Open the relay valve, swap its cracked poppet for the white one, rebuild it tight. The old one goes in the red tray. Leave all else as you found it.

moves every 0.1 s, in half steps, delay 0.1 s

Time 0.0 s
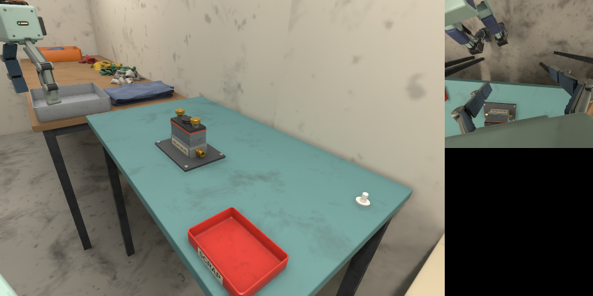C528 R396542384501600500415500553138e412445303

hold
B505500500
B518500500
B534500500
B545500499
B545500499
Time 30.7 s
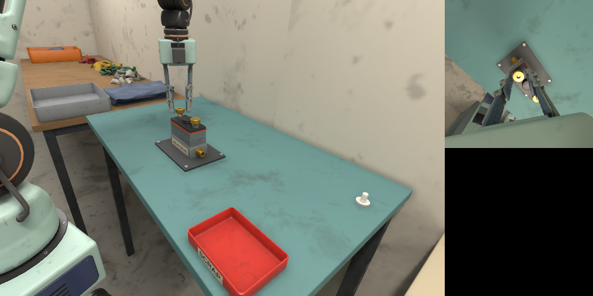C528 R469557425500600500597500526036e440454349

R500500500500478500500
R500500500500442500500
R500500500500408500500
R500500500500392500500
R500500500500390500492
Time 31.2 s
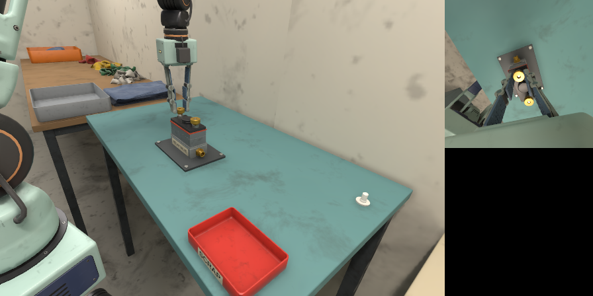C528 R469557425500600500571500571027e442454349

R500500500500392500500
R500500500500390500500
R500500500500390500504
R500500500500390500500
R500500500500390500500
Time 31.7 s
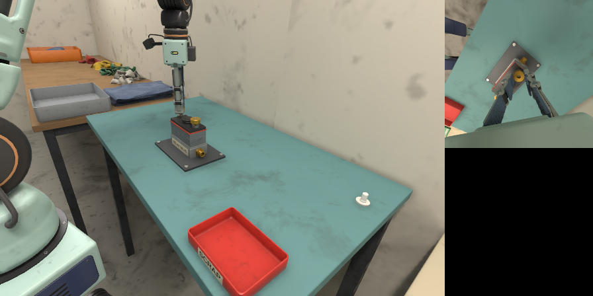C528 R469557425500600500475500597027e446455347

R500500500500390500500
R500500500500390500500
R500500500500390500500
R500500500500390500500e526504493
R500500500500388500500
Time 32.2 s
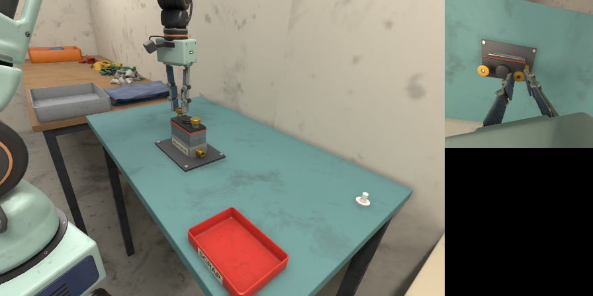C528 R469557425500600500404500528027e452455346

R500500500500388500500
R500500500500390500500
R500500500500390500500
R500500500500390500500
R500502500500390500500
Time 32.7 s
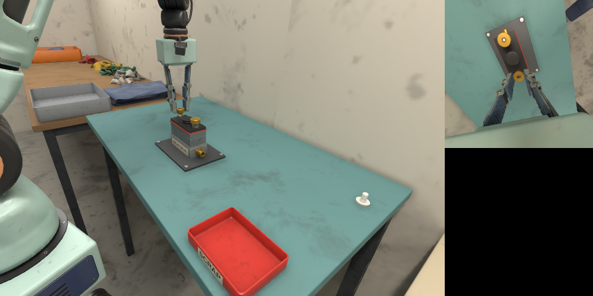C528 R469557425501600500436500423027e457457344

R500500500500390500500
R500500500500390500500
R500498500500390500500e534512491
R500498500500390500500
R500496500500390500500
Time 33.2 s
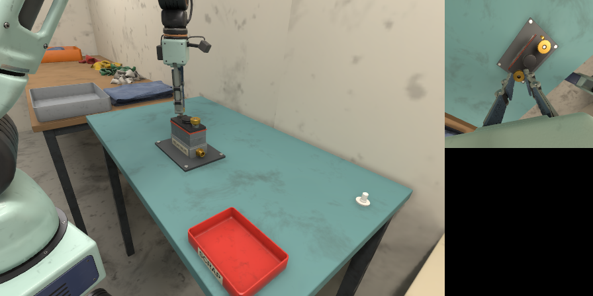C528 R469556425501600500524500403027e465459342

R500496500500390500500
R500498500500398500500
R500498500500438500500
hold
R500498500500496500500
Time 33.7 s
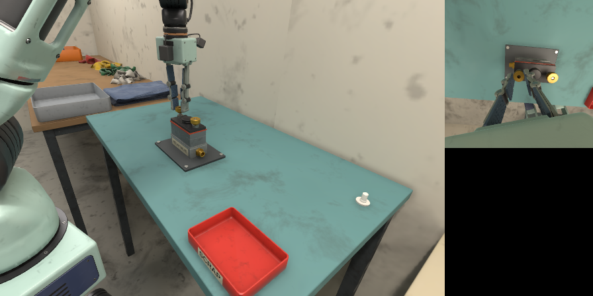C528 R469556425501600500587499450027e471462341

hold
hold
R500492500
R496482497500506500500
R480474488500534500500
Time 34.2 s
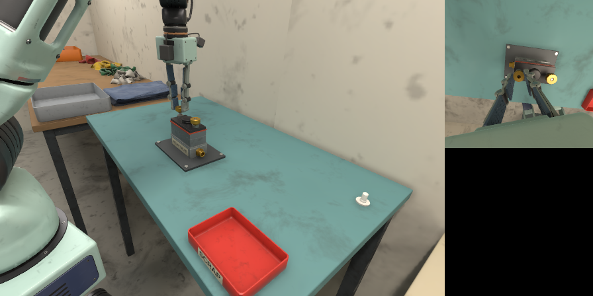C528 R469554425501600500587499451027e470461340

R461476478500566500500
R446484470500586500500
R439496467498596501500
R436506466498600501500
R439514467498602501500
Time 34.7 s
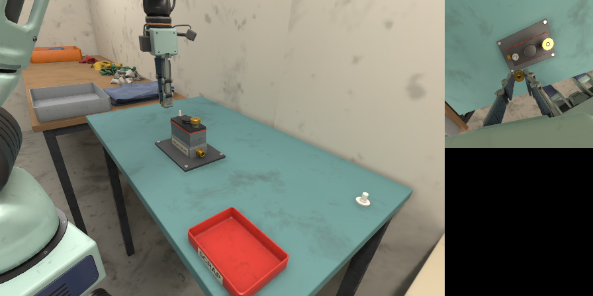C528 R456551418501600500534500406027e454452335

R451532472500604500500
R465552480500602500500
R476566488501602502500
R484570491501604502500
R490570494500602500500
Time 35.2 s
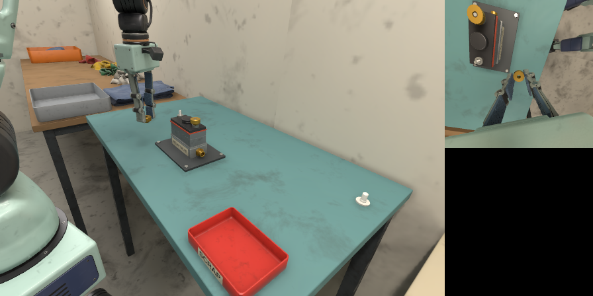C528 R446564412501600500441500419027e447450337

R492570498500600500500
R495570498500596500500e506516537
R499566498500584500500
R500550500500550500500
R499532498
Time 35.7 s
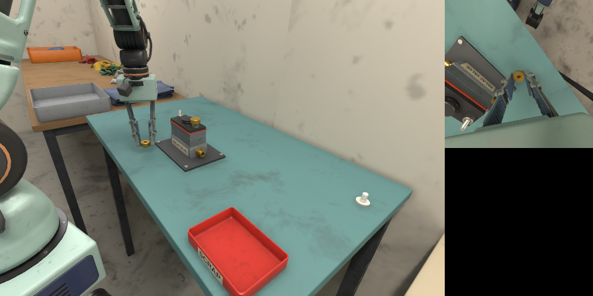C528 R444582411500600499400500491027e448455347

R499514498502502499500
hold
hold
R500500500
hold
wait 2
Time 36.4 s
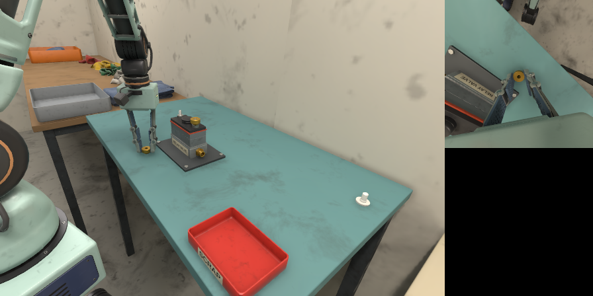C528 R444585411500600500400500494027e448455348

R500500500500500500511
R500502500
hold
R500502500
hold
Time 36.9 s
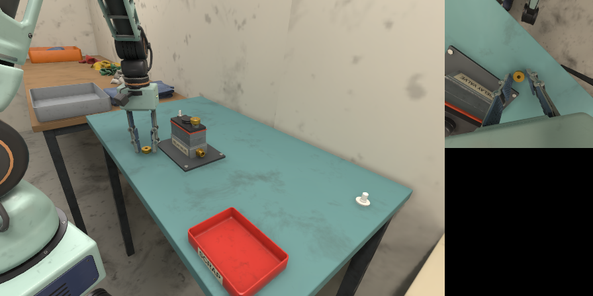C528 R444585411500600500400500494038e448455348

hold
R500498500
R500480500
R500458500500502500500
R500444500500528500500
R503438501500562500500
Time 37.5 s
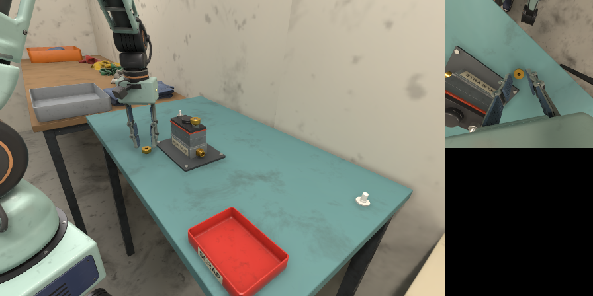C528 R444577411501600500400501503038e445452343

R503438501498582501500
R504438500498592501500
R509440500500594500500
R512440498500594500500
R519444497500594500500
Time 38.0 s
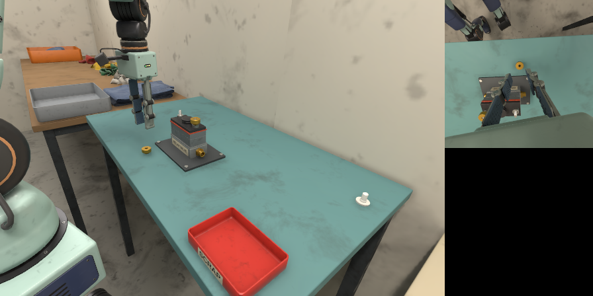C528 R446560411500600500436500577038e438448335

R529448498500594500500
R541462496500594500500
R554478494500592500500
R559490496500594500500
R561498495498594501500
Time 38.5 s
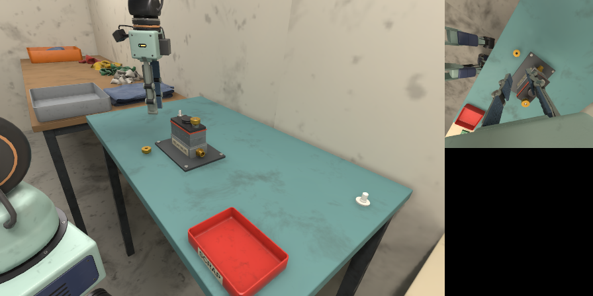C528 R459551409500600500530500595038e437447332

R562502494498594501500
R563500496500594500500
R562500494501594497500
R562502494499594498500
R556510495500588500500
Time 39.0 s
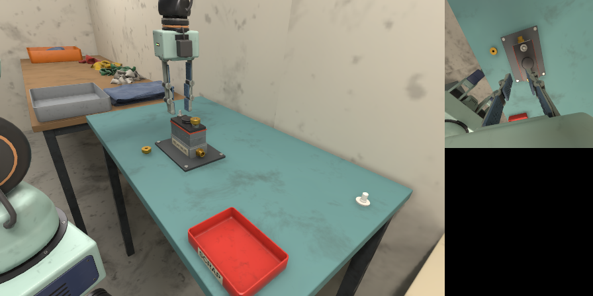C528 R475551408500600500589500545038e440448335

R552520495500582500500e521508514
R532528496499552498500
R512532498
R500524500
hold
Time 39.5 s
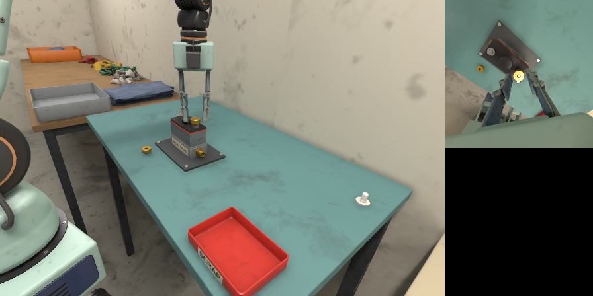C528 R482558407500600500600500506038e444450339

R500500500502500499500
hold
hold
R500500500500492500479
R500500500500476500500
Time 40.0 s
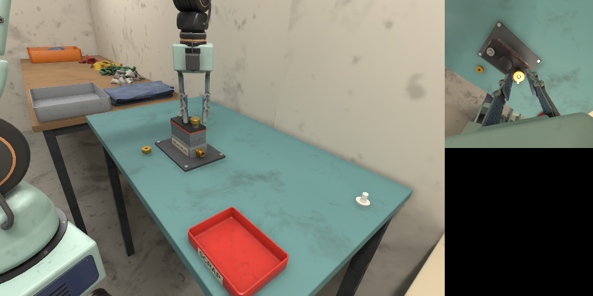C528 R482558407500600500599500511036e444450339

R500500500500442500500
R500500500500408500500
R500500500500392500500
R500500500500390500500
R500500500500390500500
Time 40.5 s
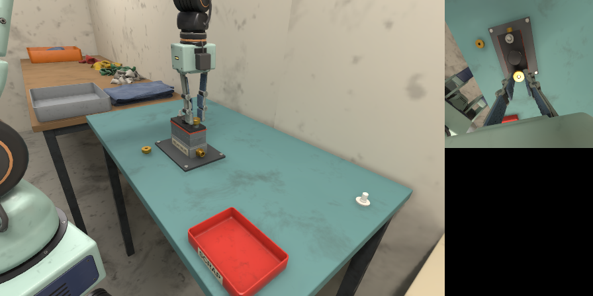C528 R482558407500600500563500578025e446450337

R500500500500390500500
R500500500500390500500
R500500500500388500500
R499500498500390500500
R499500498500390500500
